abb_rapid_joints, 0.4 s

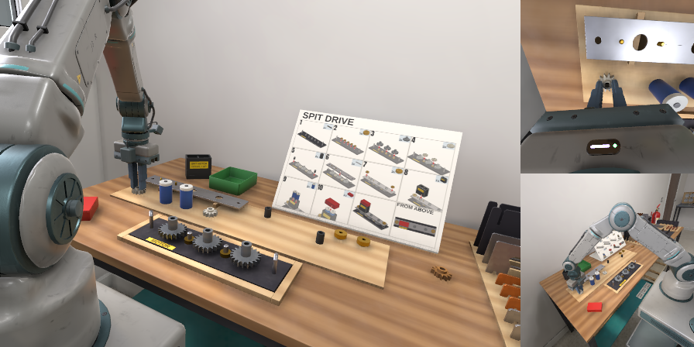R joints -33 45 3 90 -3 45 29, 529 326 881, 1 0 -100, 15 -99 0, 16. Torso joints 533. Base. Camera -69 -311 1220, 87 38 -32, 43 -90 9
MoveAbsJ [-33.2,45.0,2.5,90.1,-3.1,44.7,28.7], vmax, fine, tool0;
g_MoveTo 16.1;
Set_torso [532.9];
Set_base [0.0,0.0,0.0];

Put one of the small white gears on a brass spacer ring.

MoveAbsJ [-31.9,38.0,2.8,93.1,-2.8,48.6,27.5], vmax, fine, tool0;
g_MoveTo 9.4;
